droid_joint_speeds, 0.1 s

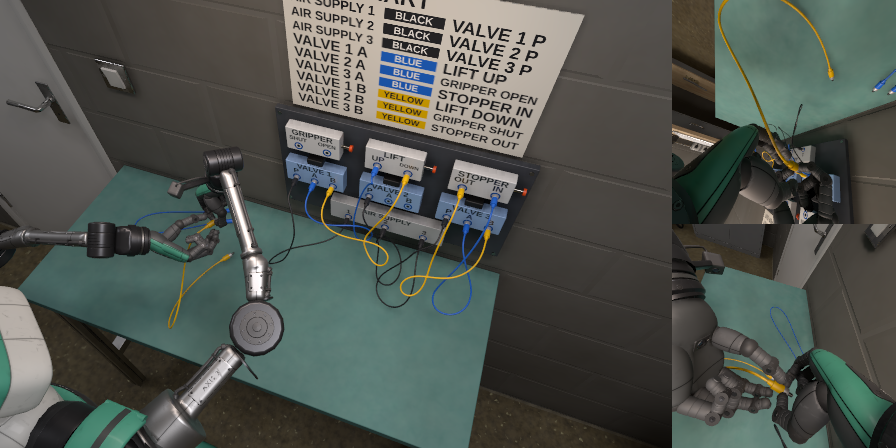R joints 109 27 -71 67 99 -96 -15, 574 -100 226, -25 -21 -95, 45 84 -30, 1, tips 18 34 106, 19 57 107, 7 45 62, -10 43 56, -22 41 51. L joints 94 31 -71 116 53 -56 -97, 550 -91 243, 90 -43 0, 25 53 81, 29, tips 15 -25 124, 23 -68 125, 6 -69 125, -10 -40 66, -21 -39 60. Torso joints 182. Base. Camera 61 -588 1104, 56 21 -80, 34 -94 -1

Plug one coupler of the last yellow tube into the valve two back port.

[0.00, 0.00, 0.00, 0.00, 0.00, 0.00, 0.01, 1.00, 0.000, 0.000, 0.000, 0.000, 0.000, 0.000, 0.000, 0.000, 0.000, 0.000, 0.000, 0.000, 0.000, 0.000, 0.000, -0.05, 0.08, -0.01, 0.01, 0.00, 0.07, -0.05, 0.70, 0.000, 0.000, 0.000, 0.000, 0.000, 0.000, 0.000, 0.000, 0.000, 0.000, 0.000, 0.000, 0.000, 0.000, 0.000, 0.000, 0.000, 0.000, 0.00]
